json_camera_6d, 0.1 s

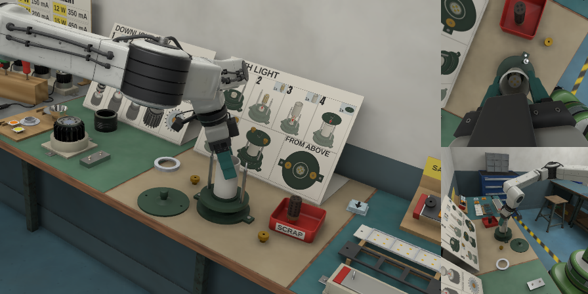R 20 47 1228, 27 87 42, 3 43 -90, 56. Camera 1552, 10 -89 -44
{"arm": {"position": [0.020, 0.047, 1.228], "rotation": [0.962, -0.257, -0.095, 0.026, 0.431, -0.902], "gripper": 0.056}}

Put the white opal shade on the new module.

{"arm": {"position": [0.020, 0.052, 1.231], "rotation": [0.962, -0.257, -0.095, 0.026, 0.431, -0.902], "gripper": 0.050}}
